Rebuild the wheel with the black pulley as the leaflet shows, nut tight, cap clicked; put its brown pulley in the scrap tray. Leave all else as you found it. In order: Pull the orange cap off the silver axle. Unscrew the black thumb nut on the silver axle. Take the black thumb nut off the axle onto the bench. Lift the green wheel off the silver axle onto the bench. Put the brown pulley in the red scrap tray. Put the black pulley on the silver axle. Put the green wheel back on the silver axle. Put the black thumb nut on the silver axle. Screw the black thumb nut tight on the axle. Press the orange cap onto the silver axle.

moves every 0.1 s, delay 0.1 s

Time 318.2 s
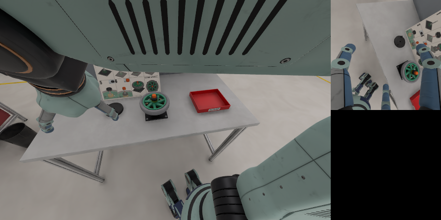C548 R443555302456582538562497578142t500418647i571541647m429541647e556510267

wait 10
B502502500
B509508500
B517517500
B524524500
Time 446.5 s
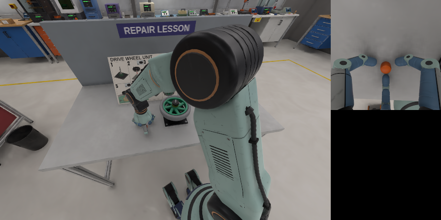C548 R468640341500600500596500473040t500472633i524514633m475514634e516523293

Rt500506500i495497500m505497500
Rt500504500i495497500m505497500
Ri496498500m504498500
Rt500499498i496498497m505497497
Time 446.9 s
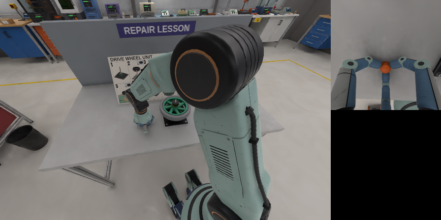C548 R468640341500600500596500473021t500480633i516509633m484509633e516523293

Rt500502497i492495494m509495494
Rt500506495i489494491m511494491
Ri490495493
R500496500m509495494
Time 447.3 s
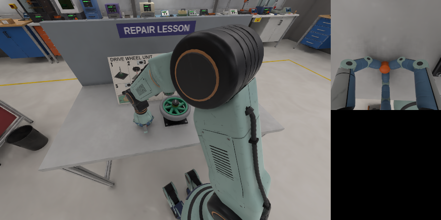C548 R468640341500600500596500473018t500480631i514507632m486507632e516523293

R500491500
R503481501
R508471504
R517461508
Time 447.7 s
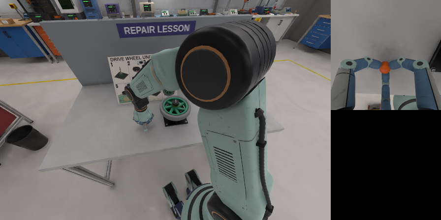C548 R469634342500600500596500473018t500481631i514507632m486507632e518521291

R525454512
R532455515
R538459518
R542465521
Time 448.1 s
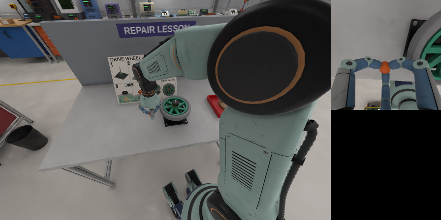C548 R479617346499600501596501473018t500481631i514507632m486507632e527516284

R546471522
R549479523
R547487522
R539493519
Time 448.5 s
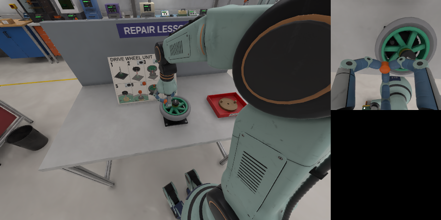C548 R501603357499600500596501473018t500481631i514507632m486507632e533513281

R528499514
R514501507
hold
hold
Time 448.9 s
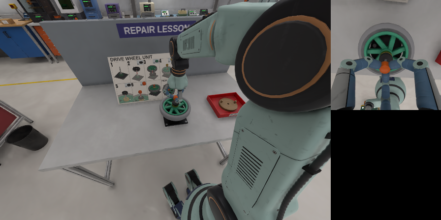C548 R511602362499600500596501473018t500481631i514507632m486507632e534513282

R500500500500500499500
hold
R500501500
R500504500
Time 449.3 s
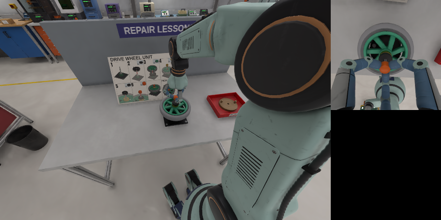C548 R511602362500600500596500473018t500481631i514507632m486507632e534513282

R501507500
R501510500
R501511500
R500507499
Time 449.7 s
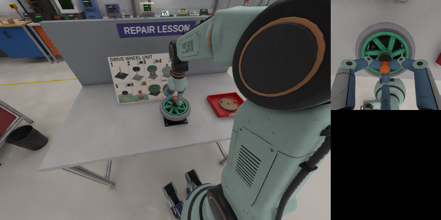C548 R512605362500600500596500473018t500481631i514507631m486507632e534514283

hold
hold
hold
R500502500t500509495i486492490m514491489
R500505501t500512493i482490486m518489485
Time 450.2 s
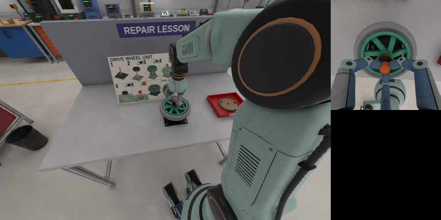C548 R512607362500600500596500473018t500481631i514507631m486507632e534514283

R500508500t500513492i482490485m518489484
R500509500
hold
Ri481490486m519490485
